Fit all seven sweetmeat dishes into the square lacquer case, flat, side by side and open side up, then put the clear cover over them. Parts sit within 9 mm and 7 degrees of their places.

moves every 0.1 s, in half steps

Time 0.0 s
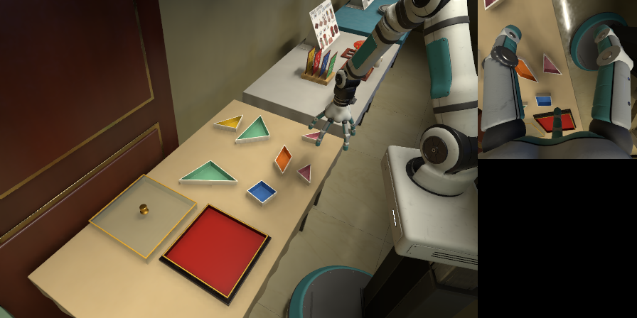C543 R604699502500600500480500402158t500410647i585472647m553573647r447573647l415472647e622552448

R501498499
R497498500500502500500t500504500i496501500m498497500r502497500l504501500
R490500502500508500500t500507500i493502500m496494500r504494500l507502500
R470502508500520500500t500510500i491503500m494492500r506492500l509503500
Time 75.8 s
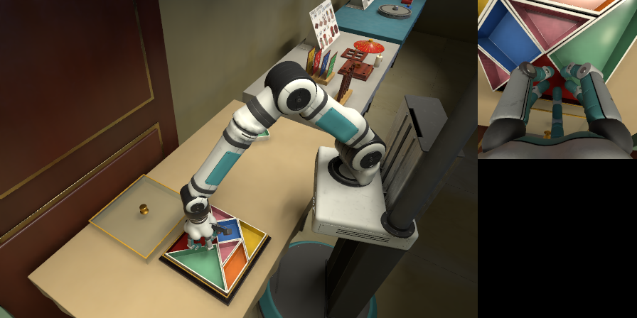C543 R483739404505600507403507478029t500477647i521493646m512518646r487518646l478493647e539595416

R532498625501530499500
R531498627501530499500
R531498627501528499500
R529498625503528500500
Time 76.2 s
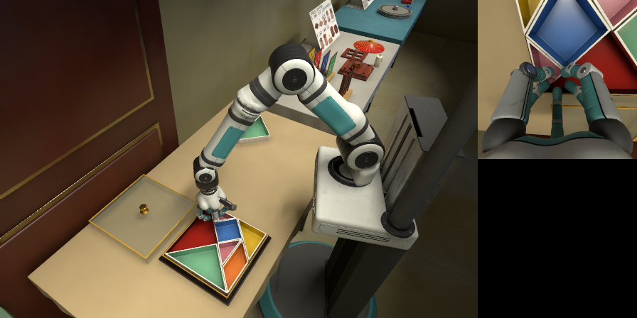C543 R489739432508600505400508501028t500478647i521493646m512518646r487518646l479493647e541591431

R529498625503530500500
R531498627501530499500
R531498627501528499500
R531498627501528499500
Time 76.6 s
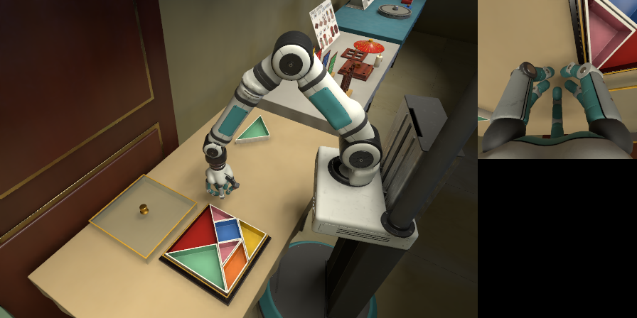C543 R496739460509599504403508523028t500478647i521493646m512518646r487518646l479493647e543590446

R531498627501528499500
R529498625503530500500
R529500625503530500500
R531500627501528499500
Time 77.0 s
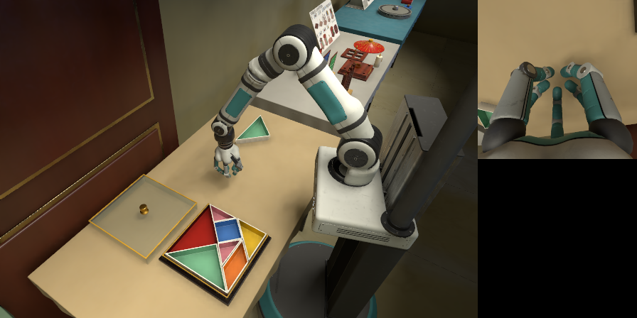C543 R502739488510599502411509545028t500478647i521493646m512518646r487518646l479493647e547592461

R531498627501528499500
R529498625501530499500
R529498625501530499500
R529498625501528499500
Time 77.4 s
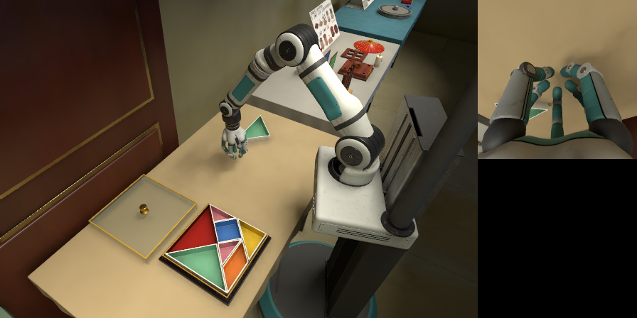C543 R509739516512599499424510564028t500478647i521493646m512518646r487518646l479493647e551597476

R529498625501528499500
R531498624501530499500
R531498624501530499500
R529500622503528500500
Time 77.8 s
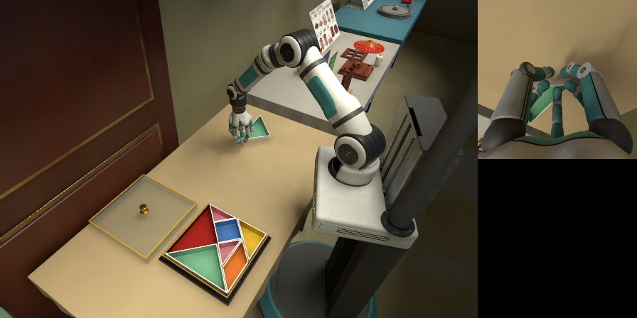C543 R515738544512599496440511579028t500478647i521493646m512518646r487518646l479493647e555606490

R528502621503528500500
R528502615501526499500
R524504596501522499500
R518506570503518500500
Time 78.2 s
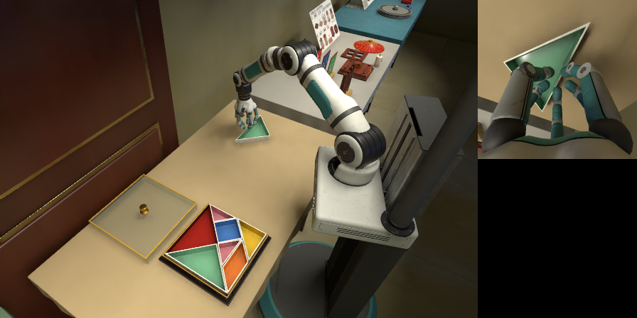C543 R521740569512599493457511590028t500478647i521493646m512518646r487518646l479493647e559620502

R511504541503510500500
R505502518
hold
hold
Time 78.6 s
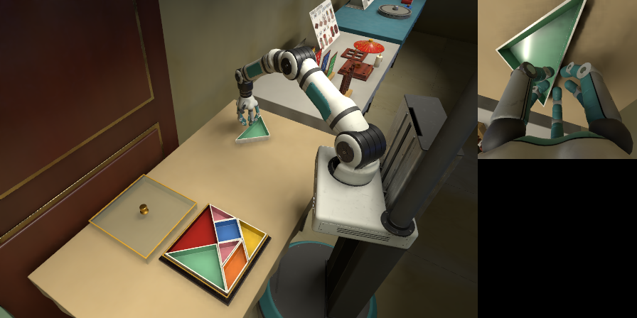C543 R522741576512599494461510592028t500478647i521493646m512518646r487518646l479493647e559625505

R503498497500502500500
hold
hold
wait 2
R500496497
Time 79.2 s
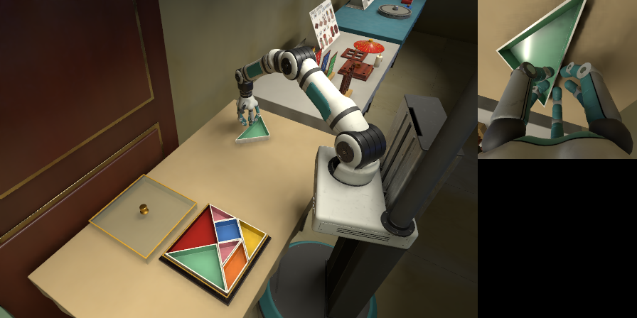C543 R523741576512599493462511592028t500478647i521493646m512518646r487518646l479493647e559625505

R500496494
hold
hold
hold
R500506497
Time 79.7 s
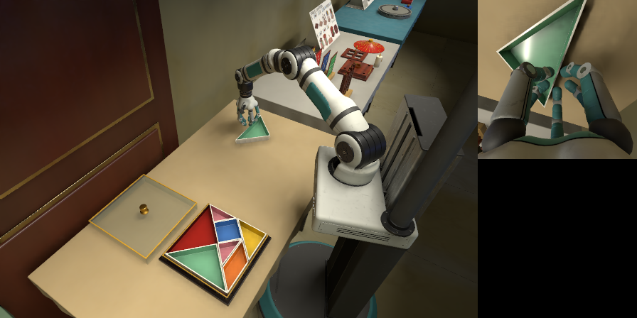C543 R522741575512599493462511592028t500478647i521493646m512518646r487518646l479493647e559625504

R500516497
R501520499
R501520499
R501518499
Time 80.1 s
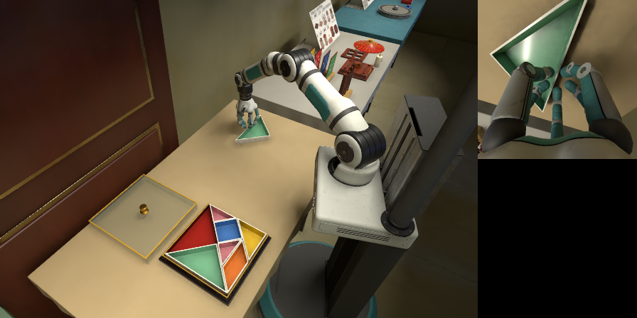C543 R522745575512599493462511592028t500478647i521493646m512518646r487518646l479493647e559628505

R501518499
R501512499
R501506499
hold
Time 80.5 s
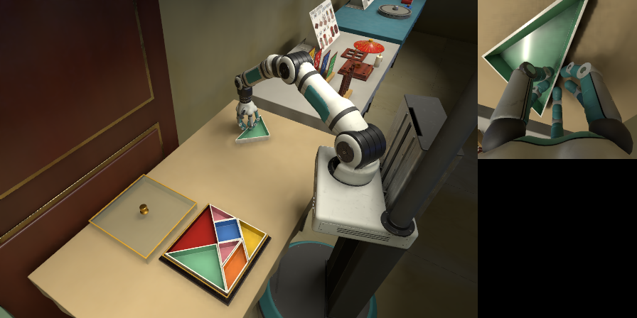C543 R522748575512599493462511592028t500478647i521493646m512518646r487518646l479493647e558630506

hold
hold
Rt500504500i497501500m499498500r502498500l504501500
Rt500505500i496501500m498496500r503497500l505501500
Rt500505500i495501500r503496500l506501500
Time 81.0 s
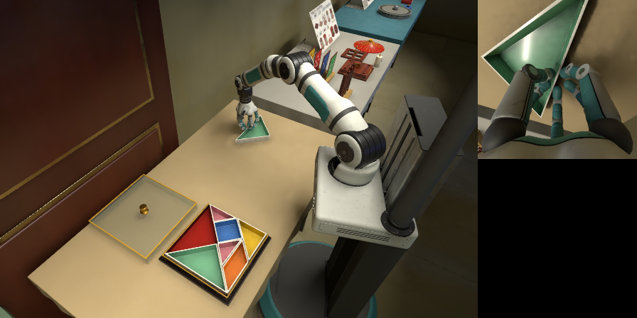C543 R522749575512599493462511592022t500482647i519494647m511516646r489516646l482494647e558630506

Rt500505500i495501500m498496500r503496500l506502500
Rt500505500i495502500m497496500r503496500l506502500
Rt500502500i495502500r503496500l506502499
Rt500500499i495502500m497496500r503496500l501501499
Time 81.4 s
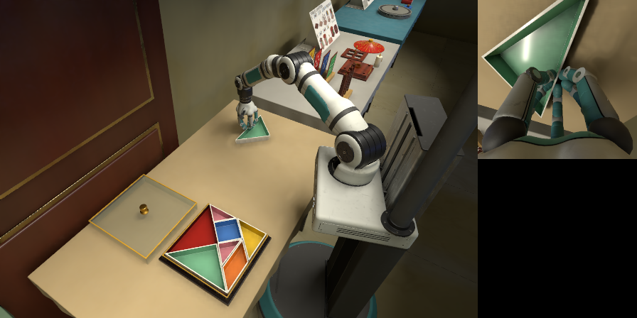C543 R522749575512599493462511592014t500485647i514496647m509512647r492512647l486495648e558630506

Rt500499499i494501500m497496500r503495500
Ri493501499m497496500r503495499
Ri493502499m497495500r503494499
Ri491502501m496495500r504493501l501501499
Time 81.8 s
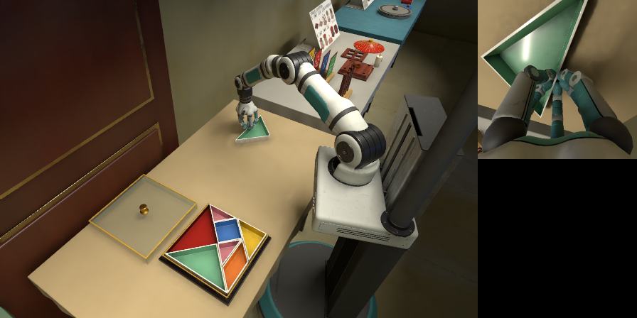C543 R522749575512599493462511592011t500483647i511497649m507509648r493510648l485495647e558630506

Rm495493501r505493501
Rt500506497i488503493m493490495r507490494l509504495
Rt500516491i476508479m486480481r514481480l522508486
Rt500524484i466511466m480472467r520472467l532512475
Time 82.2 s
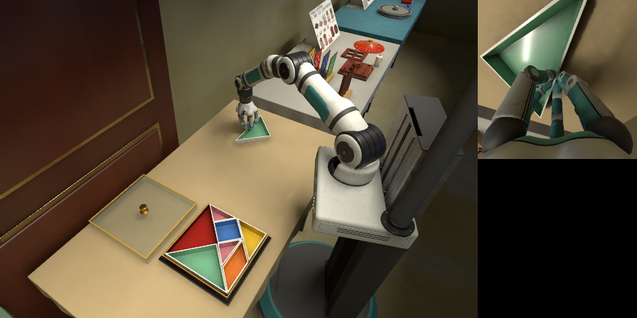C543 R522749575512599493462511592005t500485646i508497649m505507648r495506648l488494646e558630506

Rt500519488i472510474m483477476r517478476l525511481
Rt500516490i474509478m485480480r515480480l521512484
Ri474509480m485480482r515481482l520513485
hold
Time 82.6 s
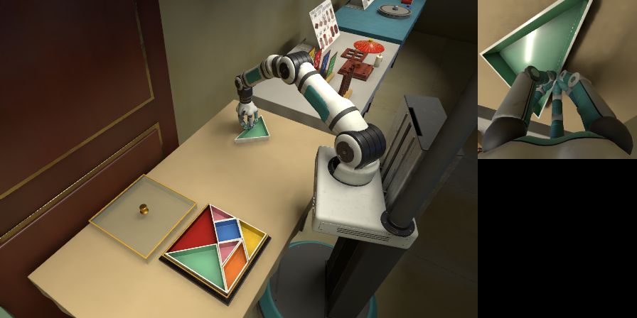C543 R522749575512599494462510592004t500486645i508498647m505507647r495506646l489494645e558630506

hold
R501490499
R501480499
R500464494
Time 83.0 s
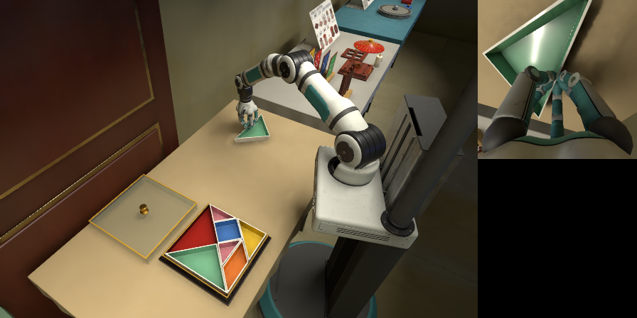C543 R522746575512599494462510592004t500486645i508498648m505507647r495507647l489494646e559629506

R497450486
R488444466499498499500t500518489i471509476m483477478r517477478l523514482
R478446440t500520487i468510473m481474475r518475475l526515479
R469458411t500522485i466511469m480472471r520473471l528516475
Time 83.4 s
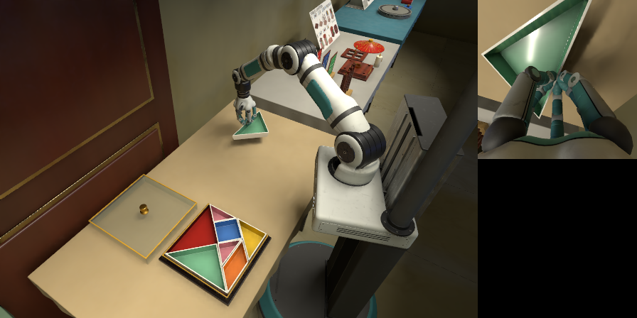C543 R518736565512599494461510592004t500487645i508498647m505507647r495507646l490494645e558618500

R463474392
R458488379
R455494376l527516476
R455496376
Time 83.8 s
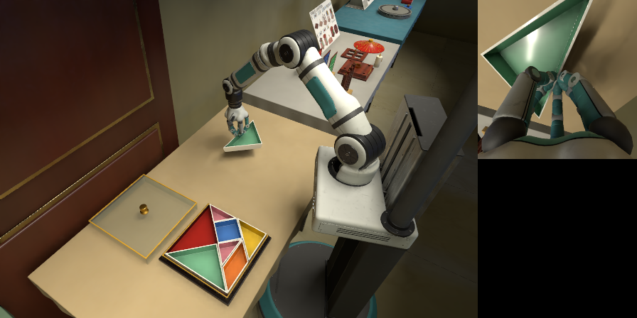C543 R509734539512599494461510592004t500487645i508498647m505507647r496507646l490494645e554605488

R455496376
R458496376497498500500
R458496376
R457496378
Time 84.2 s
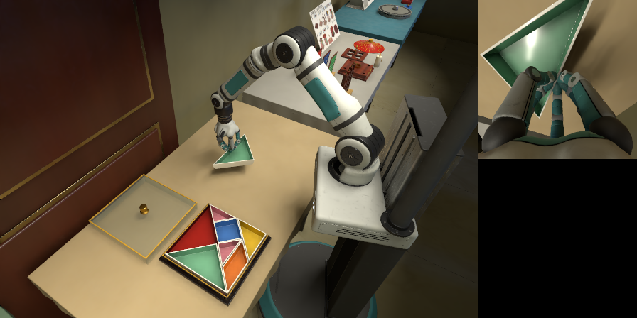C543 R500734515512599494460511591004t500487645i508498647m505507647r496507646l490494645e548598475

R455496376
R454496378
R457496378
R457496378
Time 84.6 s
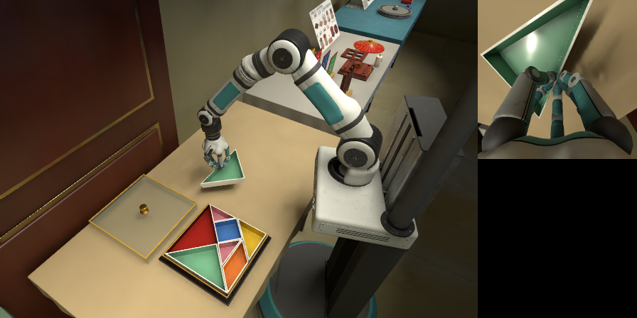C543 R488734484512599493460511591004t500487645i508498647m505507647r496507646l490494645e543595462

R455496379t501521485l527517476
R457498381497498500500
R457498378
R457496378
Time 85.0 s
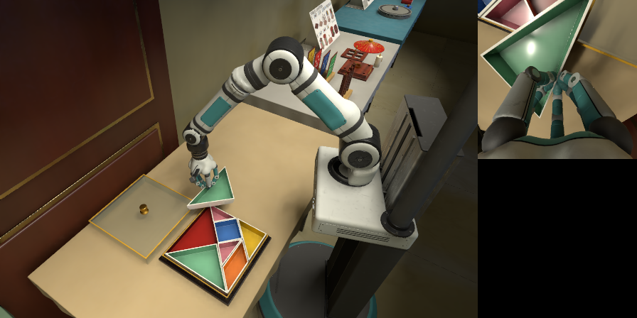C543 R478734456512599493460511591004t500487645i508498647m505507647r496507646l490495645e538595448

R455496379
R455498382
R458500385
R464500399499498501500
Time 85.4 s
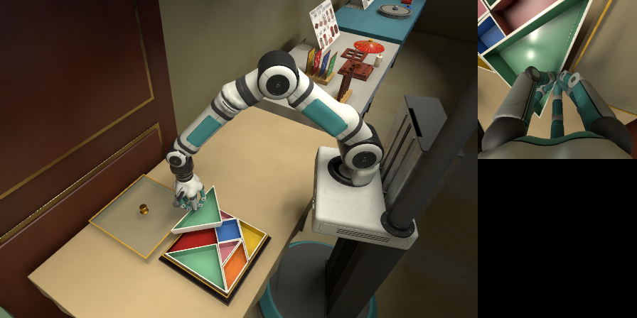C543 R468734430512599493459511591004t500487645i508498647m505507647r496507646l490495645e533599435

R473502418
R481502445t501521486l526518476
R491500472
R497498489
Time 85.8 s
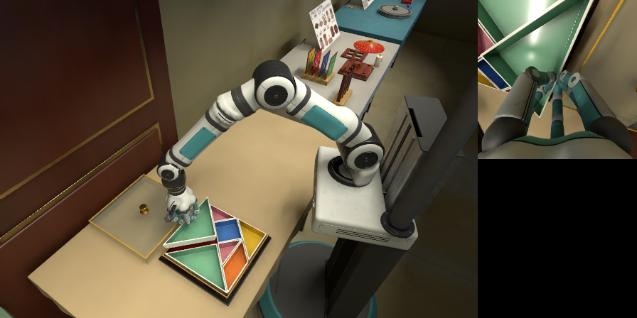C543 R464735419512599493459511590004t500488645i508498647m505507647r496507646l489495645e531602428

hold
hold
R503496503499500499500
hold
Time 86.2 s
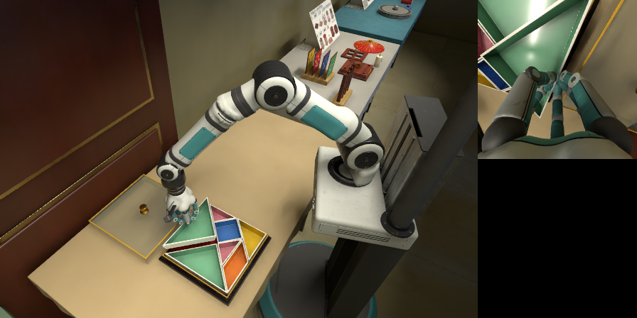C543 R464735419512599493459512590004t500488645i508498647m505507647r496507646l489495645e531602428

hold
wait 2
R503498506
hold
hold
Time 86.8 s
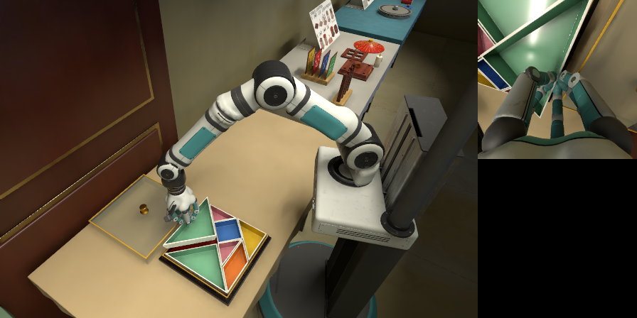C543 R464735419512599493459512590004t500488645i508498647m505507647r496507646l489495645e531602429

hold
R504502501501502499500
R504510501504502496500
R503518500503502497500
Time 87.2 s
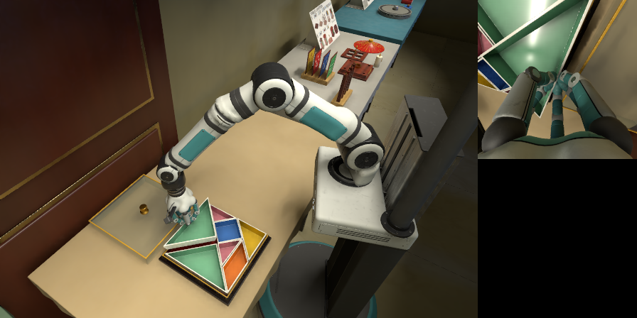C543 R465737419513599495460510591004t500488645i508498647m505507647r496507646l489495645e530604428

R503522500t501521486l526519476
R503520500500500503500
R503516500501500504500
R501514501
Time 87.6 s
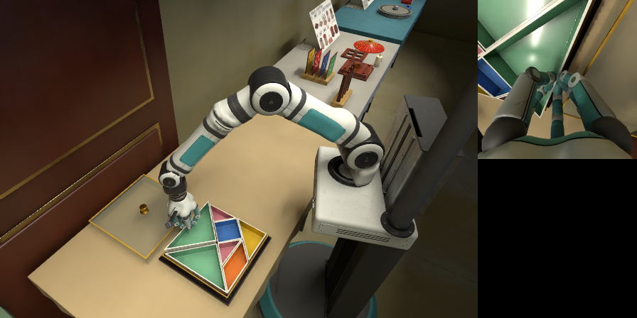C543 R465742419511599496460509591004t500488645i508498647m505507647r496507646l489495645e528606427

R500512500501500501500
R500508500
R501502501500500503500
R501500501
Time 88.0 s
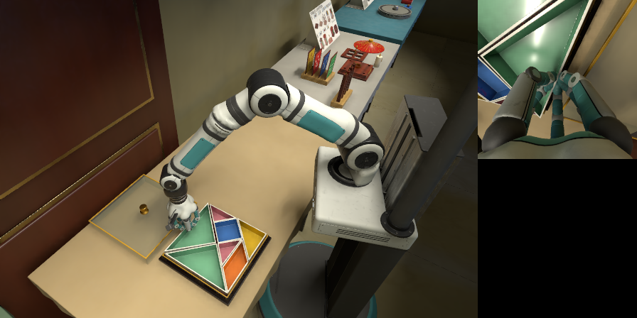C543 R464745419510599496460507591004t500488645i508498647m505507647r496507646l489495645e527607427

hold
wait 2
R504498501t501511494i481506487m489484488r511484488l515509490
Rt500501500i499500500m500499500r500499500l501500500
R501498501t500499500i501500500m500500499r500501500l499500500
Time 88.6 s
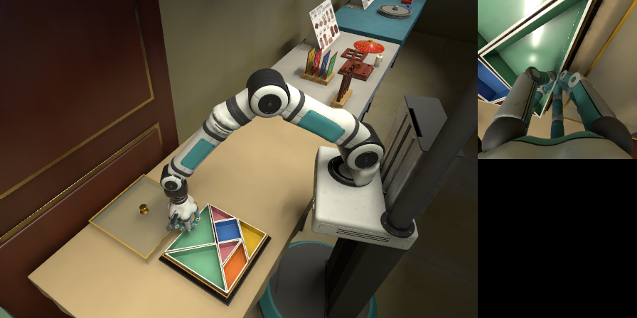C543 R465745419510599496460507591006t500487646i509498648m506508648r495508647l489494646e527607427

Rm500500499r500500499
Rt500500499i500500499r500500499l500501499
R501496501i500500499m499499499l500501499
R501484501t500497499i503498499m502502499r498503499l496500499
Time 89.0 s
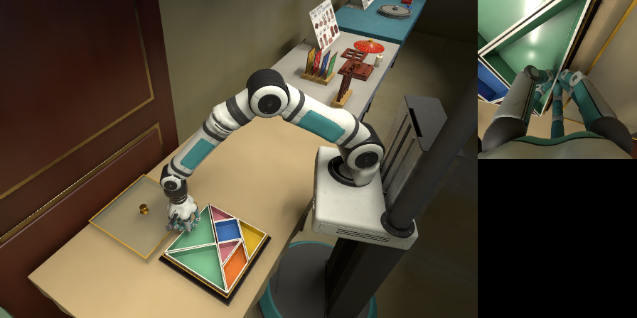C543 R464745419510599496460508591011t500484646i512497648m507510648r494510648l487493646e527608427

R501470501t500491499i509496499m506507499r494508499l491499499
R497458503t500486500i513495499m507510499r491511499l487498500
R487450507501502501500t500486501i514495500m508512500r491512500l487497501
R462448516503504503500i511496500m506509500r493509500
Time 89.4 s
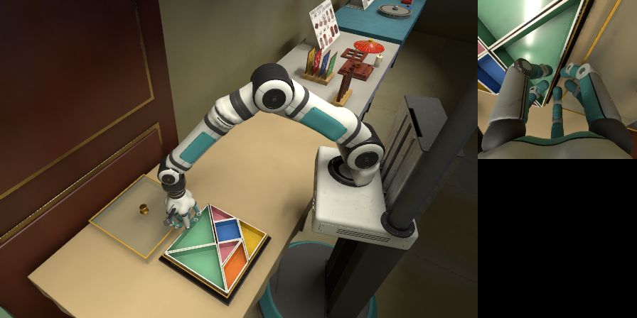C543 R463737420509599497461507592035t500471646i522493647m514519646r486519646l476492646e530603427

R437454525501506504500t500497501l496499501
R413470536501510504500t500501500
R398484540502512507500t500502500
R395496540503512508500
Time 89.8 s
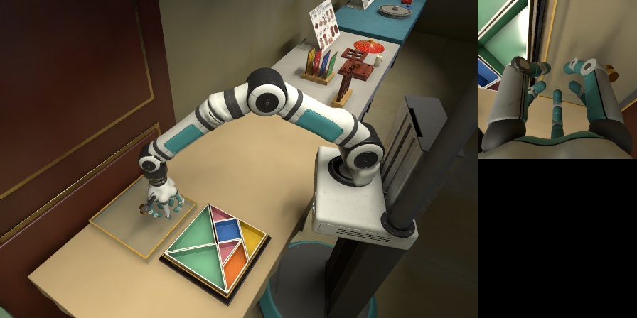C543 R444730426506600497467504594045t500469646i529491647m517524646r483524646l472491647e525610431

R399500539504512507500
R416502533504510507500
R435504527502508507500
R461502518501504504500
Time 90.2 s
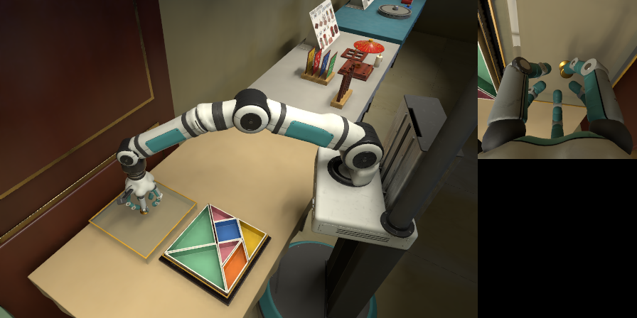C543 R424731434502600499474501597044t500470646i529491647m517524646r483525646l472491647e518628434

R483502509501502504500
R496500501
hold
hold
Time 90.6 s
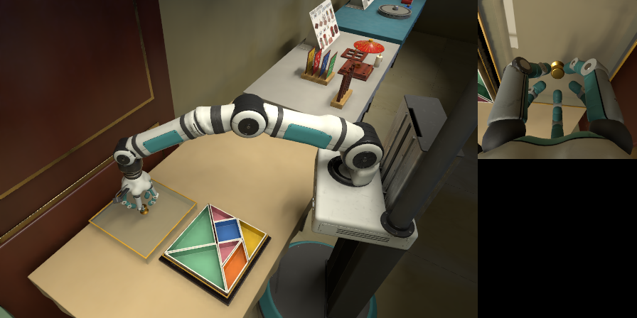C543 R422731435500600500475500597044t500470646i529491647m517524646r483525646l472491647e517630434

R501506501
R501516501
R503522500
R503520500
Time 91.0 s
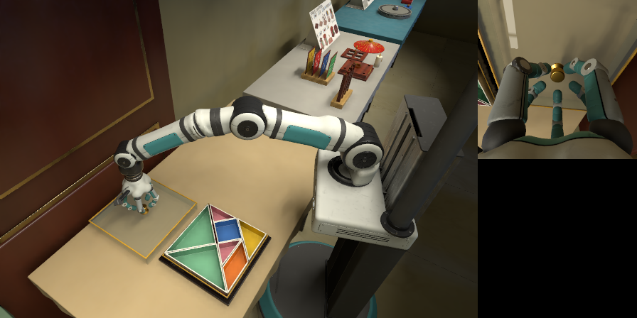C543 R422735435500600500475500597044t500470646i529491647m517524646r483525646l472491647e516633434

R501518501
R503518503
R504512501
R503506500
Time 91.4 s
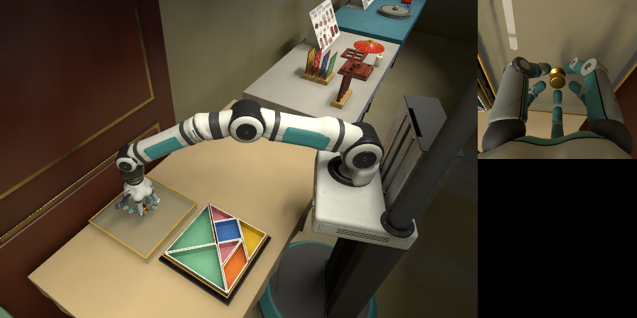C543 R422739435500600500475500597044t500470646i529491647m517524646r483525646l472491647e515635434

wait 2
R503498503
R503498503
Rt500501500i498501500m499499500r500499500l502500500
Rt500504500i495502500m497496500r502496500l505501500
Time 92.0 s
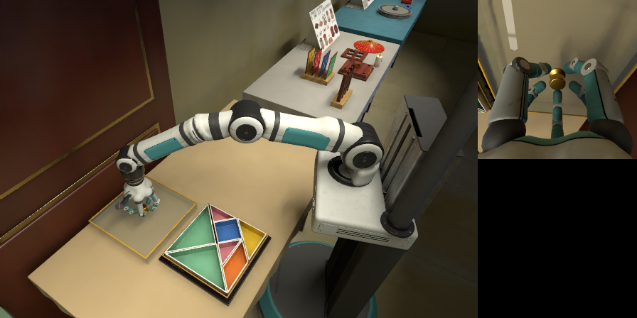C543 R422740435500600500475500597044t500470646i529491647m517524646r483524646l472491647e515635434

Ri495502500l505502500
Rt500504500i494502499m497496500r503496500l505502500
Rt500504500i494502499m497496500r503496500l505502500
Rt500504500i495501500m497496500l505502500
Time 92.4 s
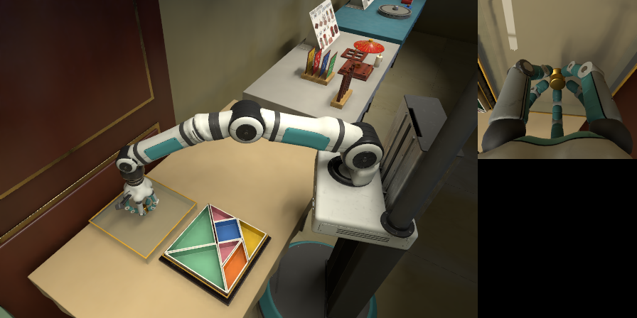C543 R422740435500600500475500597033t500475646i522493646m514520647r485520646l478493647e515635434

Rt500504500i496501500m497496500r503496500l505502500
Rt500504500i496501500m497496500r503496500l505502500
Rt500504500i499500500m497496500r503496500l503501500
Rt500504500m500500499r502498500l501500499
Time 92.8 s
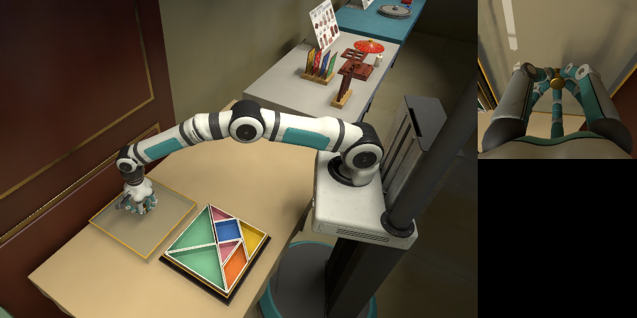C543 R422739435500600500475500597025t500480647i520493647m512517648r488516647l481494648e515635434

Rt500504498i492503496m495493496r504494496l509503495
Rt500514492i478507487m486481486r513483487l523507486
Rt500522485i467511475m479471475r520473476l534511475
Rt500524483i465512472m478469471r521471473l536512471
R503494500m478470472
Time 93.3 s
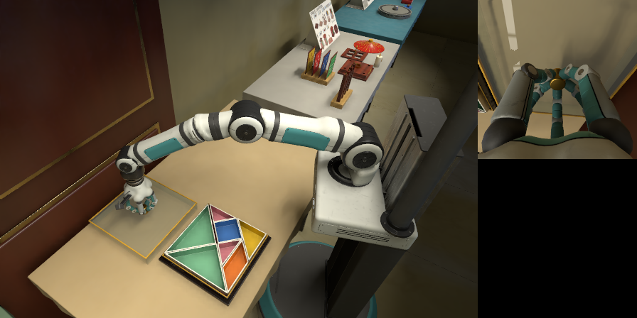C543 R422740435500600500475500597021t500482645i518494646m511515646r489515646l483495646e515635434

R503484500l535512472
R501472501t500523485i466511473
R503454503
R508440500
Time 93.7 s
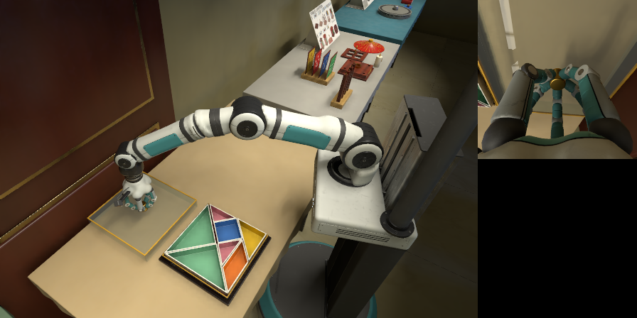C543 R422735435500600500475500597021t500482645i518495646m511515646r489515646l483495646e516632434

R521438493
R538446484
R565460473
R584474464
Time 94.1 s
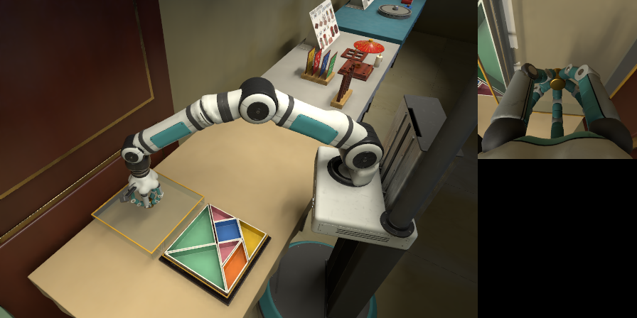C543 R432724430499600500475500597021t500482645i518495646m511515646r489515646l483495646e522616432

R600486457500502500500
R607492453
R609494453
R609494453
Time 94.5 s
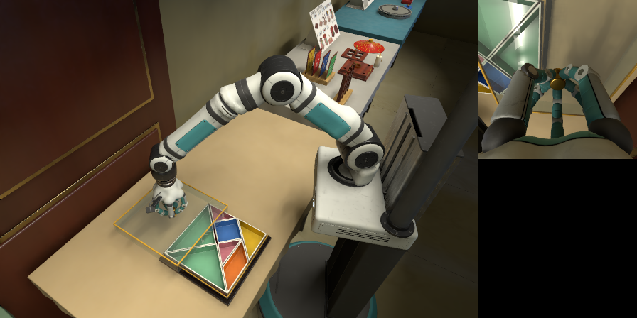C543 R456724419499600500476499597021t500482645i518495646m511515646r489515646l483495646e534598427

R609496453
R609496453
R608496454
R604496456
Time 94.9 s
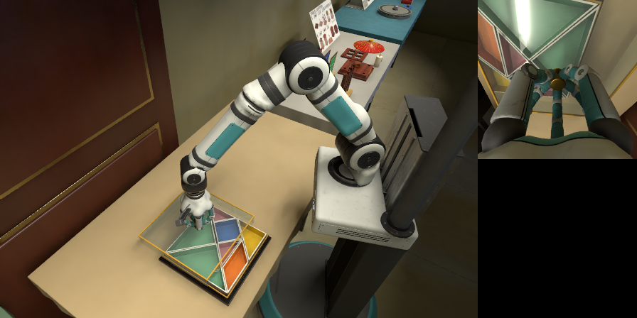C543 R480724408499600500476499597021t500482645i518495646m511515646r489515646l483495646e546587422

R587500462
R567502470499502499500
R541500484
R520498494
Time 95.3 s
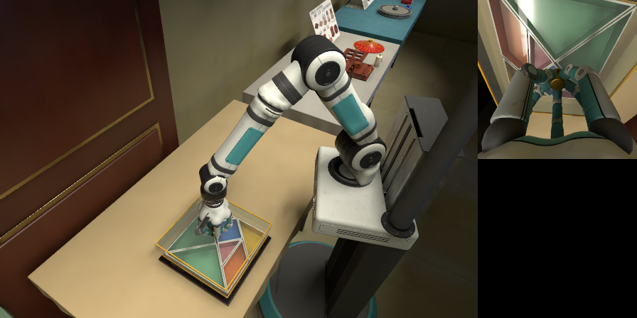C543 R492725402499600500477500597021t500482645i518495646m511515646r489515646l483495646e553582420

R510496498
R506496500
hold
hold
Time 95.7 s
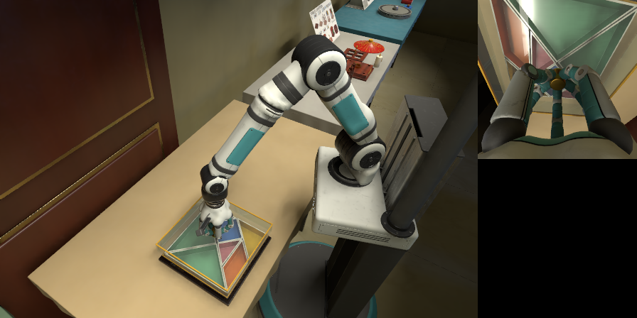C543 R493725402500600500477500597021t500482645i518495646m511515646r489515646l483495646e554582419

R503496500503498500500
R504498499
R504500496504500501500
R504502496506500503500
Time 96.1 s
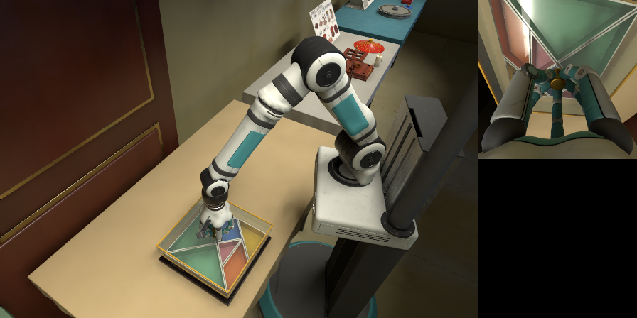C543 R493726401499600503476497597021t500482645i518495646m511515646r489515646l483495646e553583418

R504508493506500503500
R504512493506500503500
R503514497
R503512503
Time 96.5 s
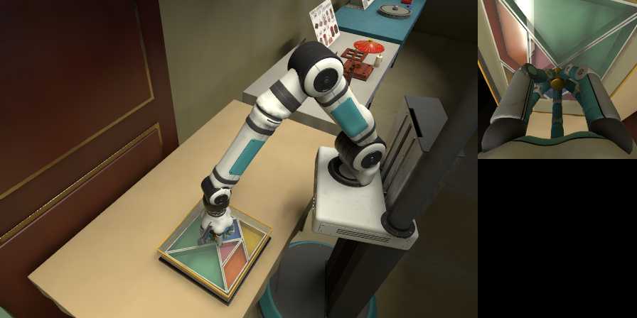C543 R493729400498600506476493597021t500482645i518494646m511515646r489515646l483495646e551584416

R502508510
R500504514
R500506511
R500508506499500499500
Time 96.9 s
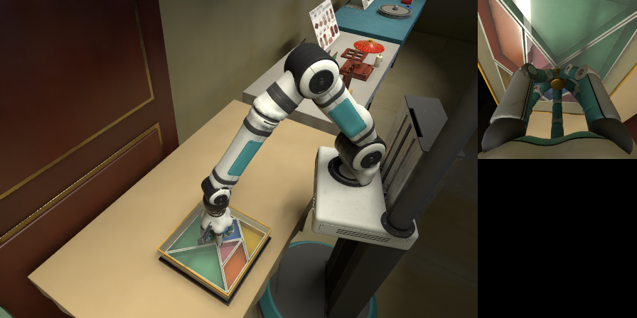C543 R493733402498600506476494597021t500482645i518495646m511515646r489515646l483495646e550586416

R501508501496500499500
R501510501494500500500
R503510503496500499500
R503508503496500499500
